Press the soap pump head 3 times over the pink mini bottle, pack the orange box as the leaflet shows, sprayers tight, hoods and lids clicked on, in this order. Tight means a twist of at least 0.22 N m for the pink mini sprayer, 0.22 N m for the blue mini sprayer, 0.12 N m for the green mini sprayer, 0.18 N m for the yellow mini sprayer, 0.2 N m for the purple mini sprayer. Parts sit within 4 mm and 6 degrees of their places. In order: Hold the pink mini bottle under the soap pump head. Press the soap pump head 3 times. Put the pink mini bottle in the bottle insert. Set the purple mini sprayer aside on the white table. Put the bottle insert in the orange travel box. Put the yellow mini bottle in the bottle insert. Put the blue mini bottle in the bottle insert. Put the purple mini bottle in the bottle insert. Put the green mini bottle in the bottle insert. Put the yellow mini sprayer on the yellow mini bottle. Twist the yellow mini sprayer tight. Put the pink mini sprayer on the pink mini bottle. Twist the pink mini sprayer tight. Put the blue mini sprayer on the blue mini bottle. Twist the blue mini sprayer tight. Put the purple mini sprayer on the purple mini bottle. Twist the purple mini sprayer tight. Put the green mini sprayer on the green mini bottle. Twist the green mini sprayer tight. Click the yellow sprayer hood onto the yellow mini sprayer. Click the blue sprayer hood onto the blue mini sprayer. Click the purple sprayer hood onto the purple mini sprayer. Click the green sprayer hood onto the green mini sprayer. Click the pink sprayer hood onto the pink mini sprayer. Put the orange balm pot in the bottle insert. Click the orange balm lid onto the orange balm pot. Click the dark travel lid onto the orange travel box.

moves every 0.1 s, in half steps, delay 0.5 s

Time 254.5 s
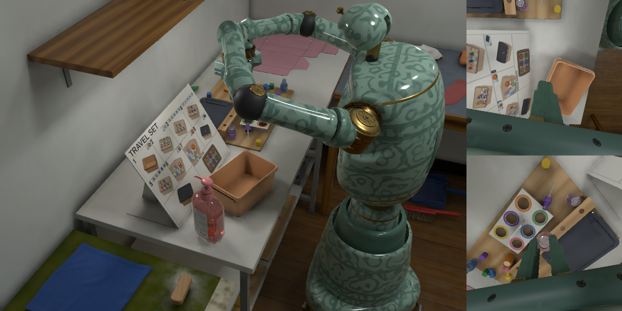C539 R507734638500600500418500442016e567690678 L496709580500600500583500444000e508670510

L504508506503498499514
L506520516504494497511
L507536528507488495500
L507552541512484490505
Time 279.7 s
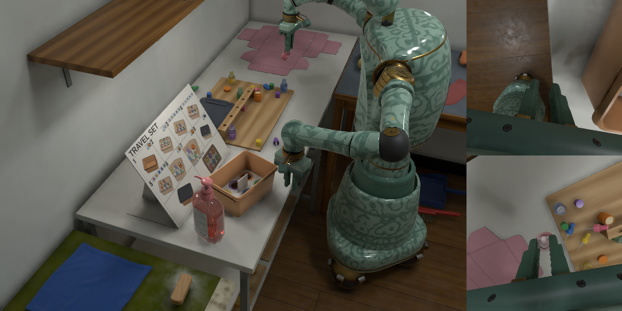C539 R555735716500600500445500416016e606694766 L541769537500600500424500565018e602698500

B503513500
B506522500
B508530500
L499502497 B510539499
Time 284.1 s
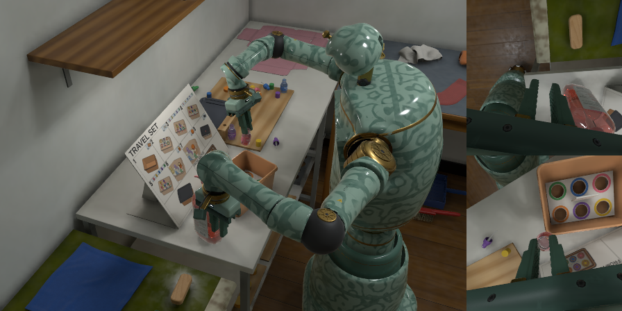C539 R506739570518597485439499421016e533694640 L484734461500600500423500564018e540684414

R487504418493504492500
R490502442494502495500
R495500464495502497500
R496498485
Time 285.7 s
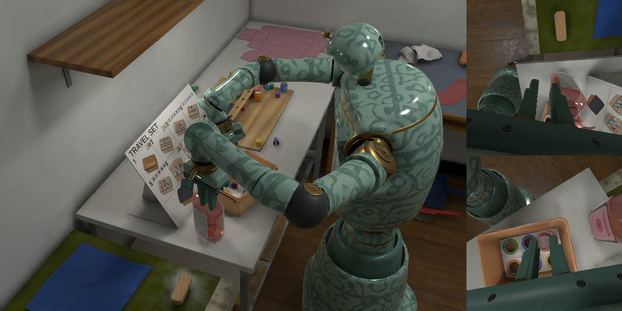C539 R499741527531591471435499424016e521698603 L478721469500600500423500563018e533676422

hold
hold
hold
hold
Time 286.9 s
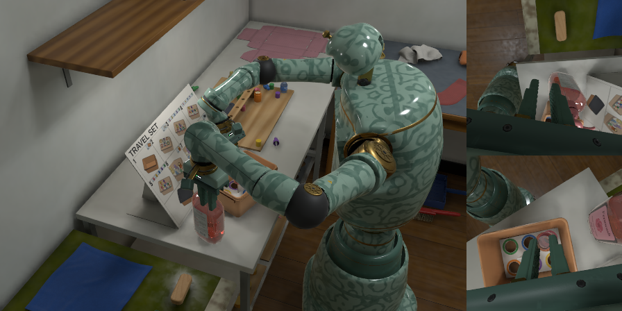C539 R499741527531591471435499424016e521698603 L478721469500600500423500563018e533676422

hold
hold
hold
hold
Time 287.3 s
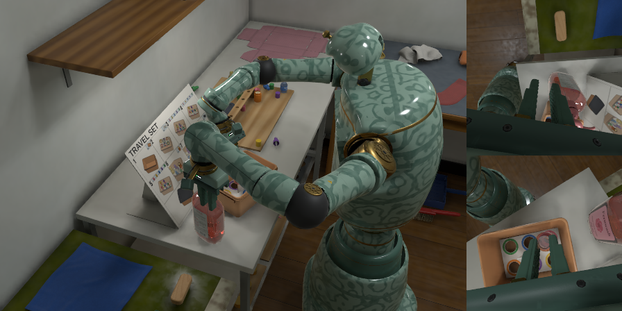C539 R499741527531591471435499424016e521698603 L478721469500600500423500563018e533676422

hold
R501508498e501514498
R501518498
R501532498
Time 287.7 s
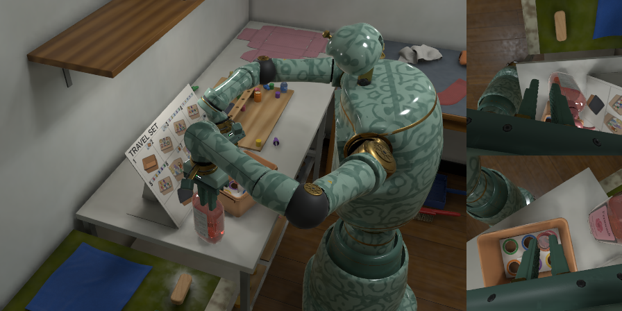C539 R499741527531591471435499424016e521698603 L478721469500600500423500563018e533676422

R501546498499500502500
R501560498
R500568500
R500562500
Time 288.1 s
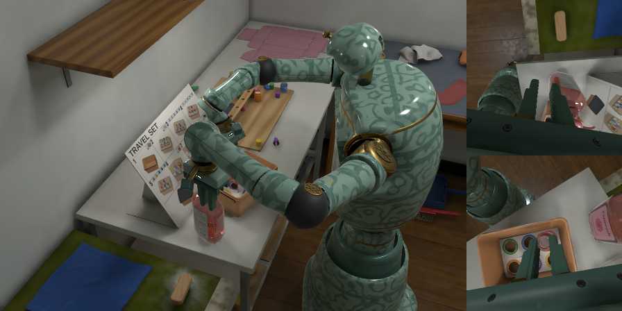C539 R498741527531591471435499424016e521699603 L478720469500600500423500563018e533676422

R501554498
R503544499
R502536501
R502528501
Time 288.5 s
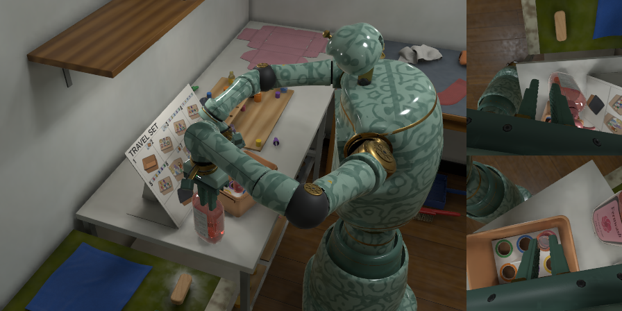C539 R498751526531591471435498424016e522705603 L478721469500600500423500563018e533676422

R502524501
R500518500
R500510500
R500506500
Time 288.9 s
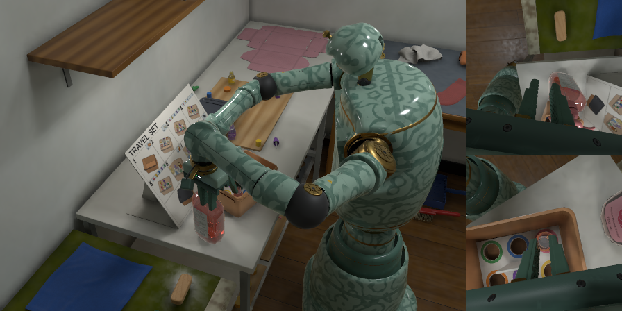C539 R498764526531591471435498424016e523713602 L478721469500600500423500563018e533676422

hold
hold
hold
hold
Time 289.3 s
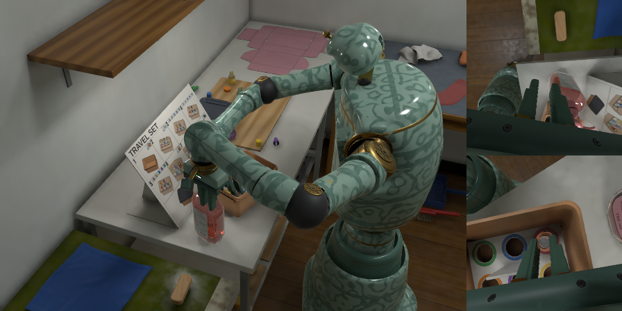C539 R498769527531591471435498424016e523716602 L478720469500600500423500563018e533676422

hold
hold
hold
hold
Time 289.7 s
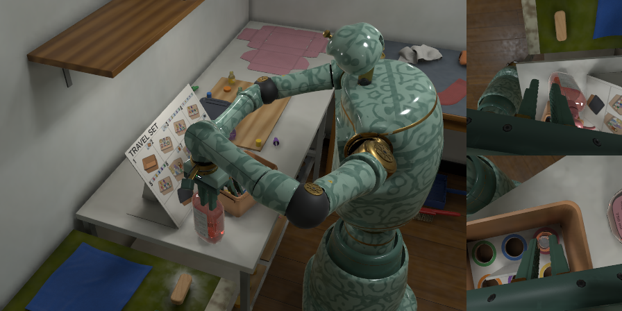C539 R498769527531591471435498424016e523716601 L478720469500600500423500563018e533676422

hold
hold
hold
hold
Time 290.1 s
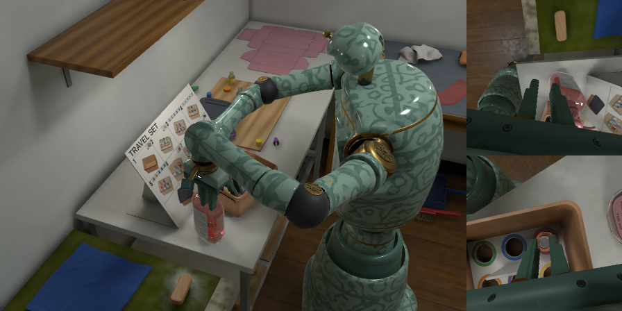C539 R498769526531591471435498424016e523716601 L478720469500600500423500563018e533676422

hold
hold
hold
hold
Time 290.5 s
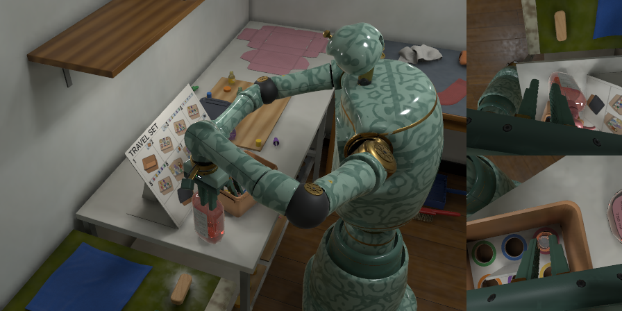C539 R498769526531591471435498424016e523716601 L478720469500600500423500563018e533676422

hold
hold
hold
hold
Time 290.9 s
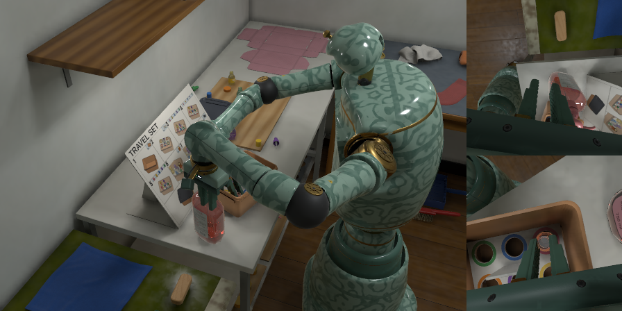C539 R498769526531591471435498424016e523716601 L478720469500600500423500563018e533676422

hold
hold
hold
R502506501
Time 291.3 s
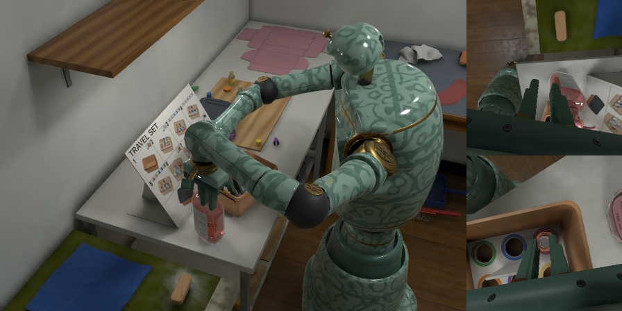C539 R498769526531591471435498424016e523716601 L478720469500600500423500563018e533676422

hold
hold
hold
hold
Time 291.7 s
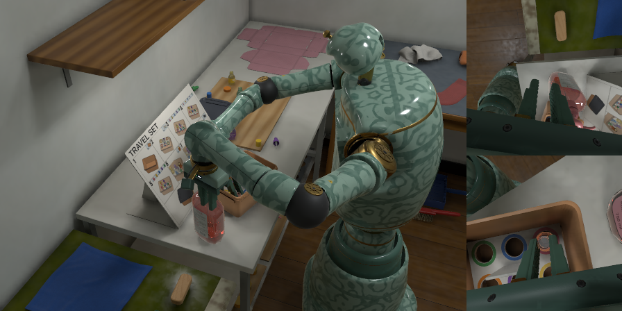C539 R498769526531591471435498424016e523716602 L478720469500600500423500563018e533676422

hold
hold
hold
hold
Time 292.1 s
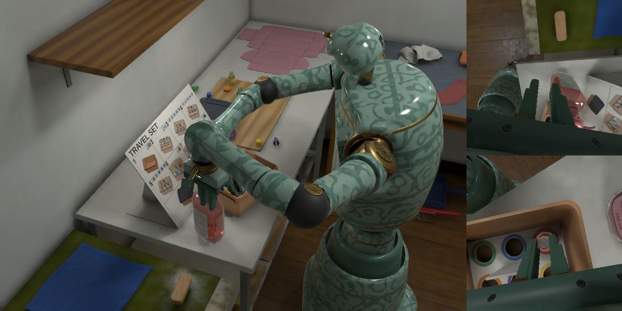C539 R498769526531591471435498424016e523716602 L478720469500600500423500563018e533676422

hold
hold
hold
hold
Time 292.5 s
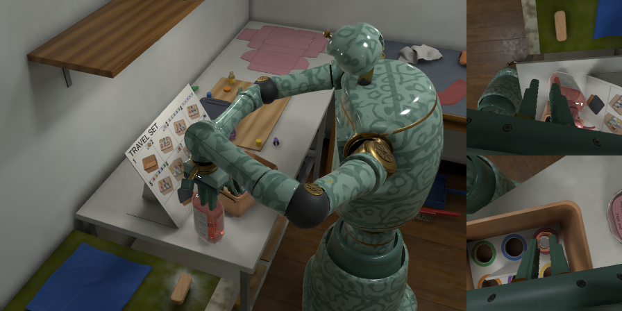C539 R498769526531591471435498424016e523716602 L478720469500600500423500563018e533676422

hold
hold
hold
hold
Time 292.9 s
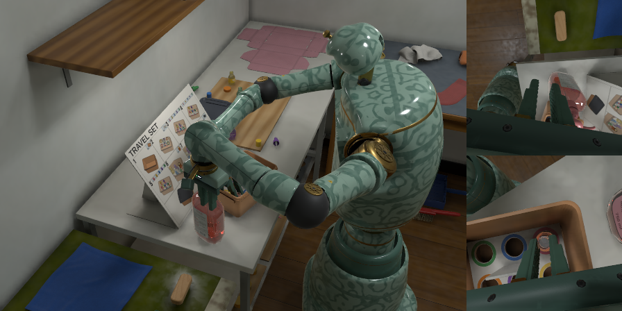C539 R498769526531591471435498424016e523716602 L478720469500600500423500563018e533676422

hold
hold
hold
hold
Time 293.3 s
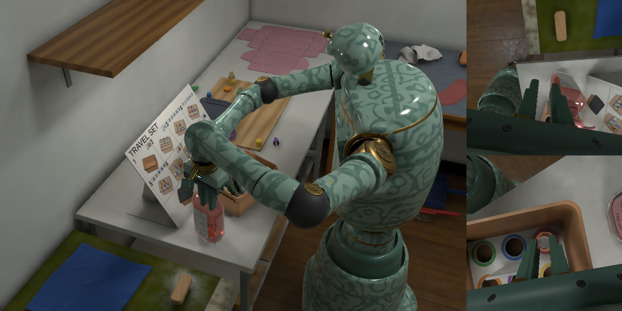C539 R498769526531591471435498424016e523716602 L478720469500600500423500563018e533676422

hold
hold
hold
hold
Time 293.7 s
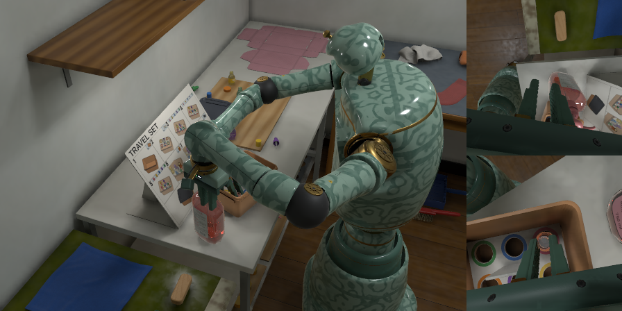C539 R498769526531591471435498424016e523716602 L478720469500600500423500563018e533676422

hold
hold
hold
hold
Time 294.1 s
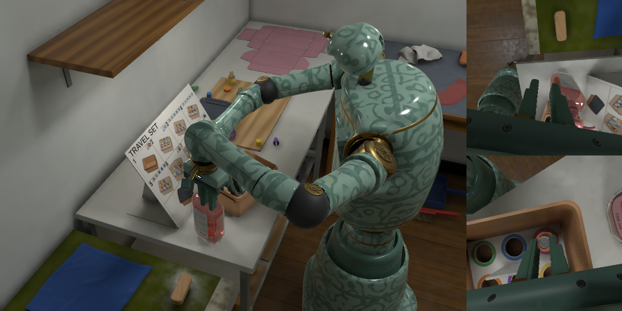C539 R498769526531591471435498424016e523716602 L478720469500600500423500563018e533676422

hold
hold
R502506501500500500514
R502506501500500500509
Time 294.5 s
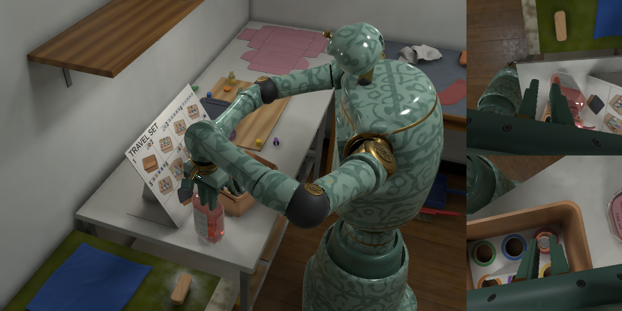C539 R498769526531591471435498424016e523716602 L478720469500600500423500563018e533676422

R501500498
R501486498
R502472501
R502452501
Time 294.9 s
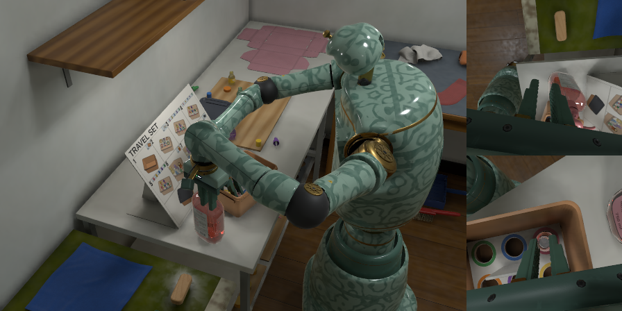C539 R498769527531591471435498424019e523716602 L478720469500600500423500563018e533676422

R502434501
R502424501
R502426501
R500444500
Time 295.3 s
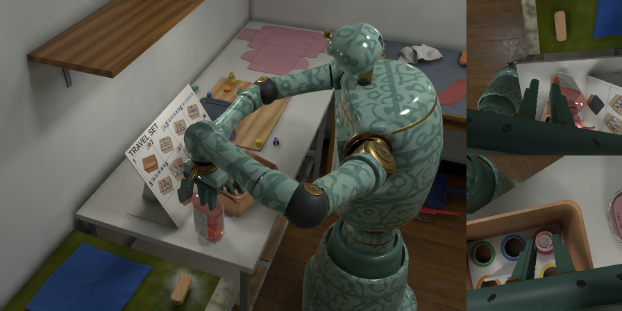C539 R498768526531591471435498424025e523715602 L478720469500600500423500563018e533676422

R500466500
R500484500
R502494501
hold
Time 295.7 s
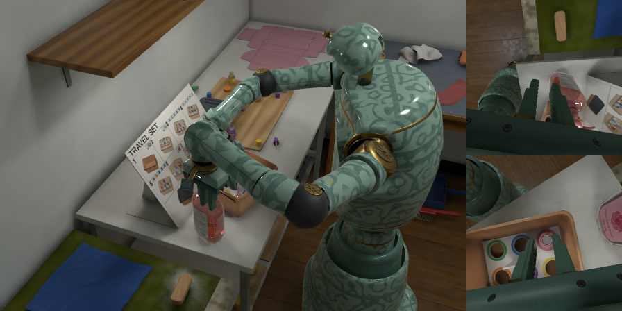C539 R498754526531591471435498424025e522706603 L478720469500600500423500563018e533676422

hold
hold
hold
hold
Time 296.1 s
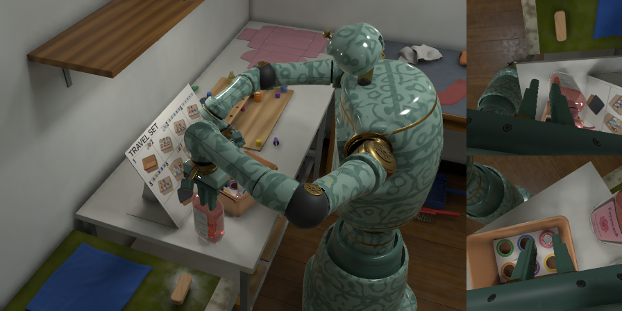C539 R498748526531591471435498424025e521703603 L478720469500600500423500563018e533676422

hold
R501494498 L503494499
R503480499e504472495 L503480499e503488499
R503464499e512448495 L503462499e505472503
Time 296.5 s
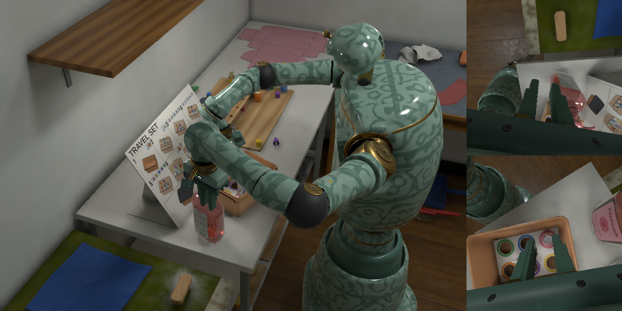C539 R498747527531591471435498424025e521703603 L478720469500600500423500563018e533676422

R503450499501500503500e515436492 L504450500501500503500e506458505
R504446500e513438491 L504446500e506456505
R500454500e513448491 L500452500e505458507
R500462500e513458491 L497462501e503462508
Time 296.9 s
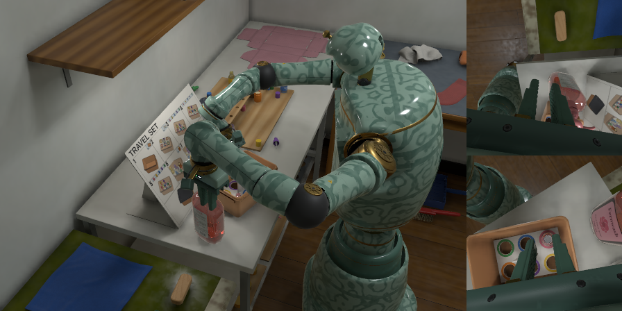C539 R498747526531591471435498424025e521702603 L478720469500600500423500563018e533675422

R499462502e513460491 L499464502e503460508
R500462500e514462489 L500462500e503460508
R502474501e512468488 L500474500e502464505
R500490500499500497500 L500490500499500497500
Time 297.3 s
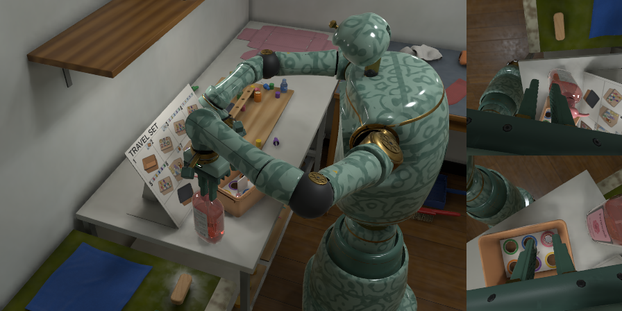C539 R499737526530591471435498424025e524690602 L479710469499600500423499563018e535667423

L500500500
R497502501500500500500 L498502499500500500500
L500496500
hold
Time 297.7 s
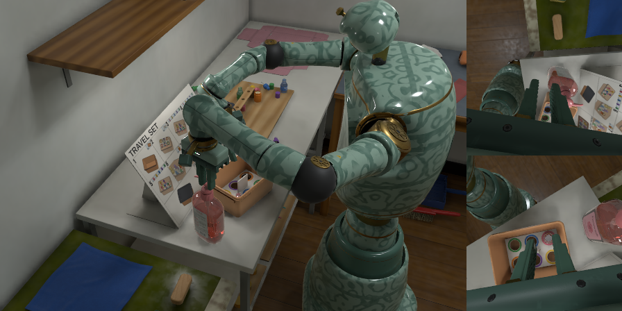C539 R499728526530591471435498424025e528679599 L478701469499600500423499563018e535657424

hold
hold
hold
hold
